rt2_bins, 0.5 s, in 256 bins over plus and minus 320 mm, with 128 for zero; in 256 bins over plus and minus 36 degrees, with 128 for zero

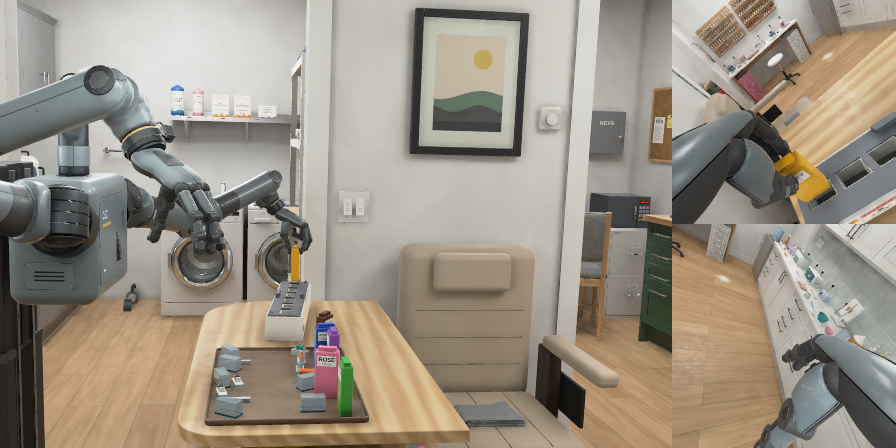R 349 -453 1261, 0 1 -100, 83 -56 0, 96, tips 17 -13 122, 29 106 123, 6 107 125, -18 107 121. L 511 733 1049, 5 -4 -100, -100 7 -5, 18, tips 16 -29 123, 25 -64 125, 6 -64 124, -14 -42 56. Base. Camera 520 -1507 1424, 5 99 -13, 100 -5 3

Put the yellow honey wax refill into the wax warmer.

0 128 128 128 128 128 128 0 128 128 128 128 128 128 128 128 128 128 128 128 127 129 123 130 129 128 246 128 128 128 128 128 128 128 128 128 128 128 128 128 128 128
